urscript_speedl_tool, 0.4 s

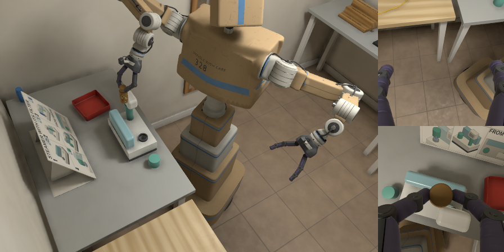R -214 985 1028, -37 85 -38, -71 1 70, 23, tips 0 -20 145, 0 19 145. L 453 1050 716, -65 73 -21, -39 -9 92, 126, tips 0 75 146, 0 -74 147. Base. Camera 1320, 6 76 64, 100 -7 0

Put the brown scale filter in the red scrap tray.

speedl(in_tool([-0.033, 0.204, 0.094, -0.21, 0.00, 0.32]), a=5) # right
rq_move(238) # right
set_thumb([0.000, 0.000, 0.000]) # right
set_index([0.000, 0.000, 0.000]) # right
speedl(in_tool([0.001, 0.000, 0.001, 0.00, 0.00, 0.00]), a=5) # left
rq_move(0) # left
set_thumb([0.000, 0.000, 0.000]) # left
set_index([0.000, 0.000, 0.000]) # left
set_base([0.000, 0.000, 0.000])
